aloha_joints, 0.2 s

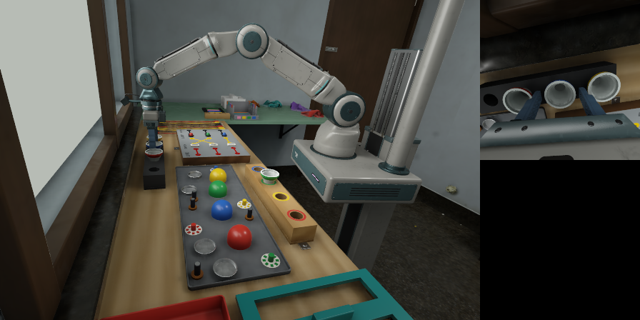R joints 5 56 -4 63 3 61 -13, 715 -79 87, 0 -1 -100, 9 -100 1, 70. Torso joints 497. Camera 525 828 408, -13 -91 -39, -99 11 8
[0.085, 0.979, -0.064, 1.100, 0.053, 1.067, -0.234, 0.63, 0.497]

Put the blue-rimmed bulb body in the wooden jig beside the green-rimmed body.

[0.085, 0.986, -0.063, 1.104, 0.053, 1.056, -0.234, 0.63, 0.497]
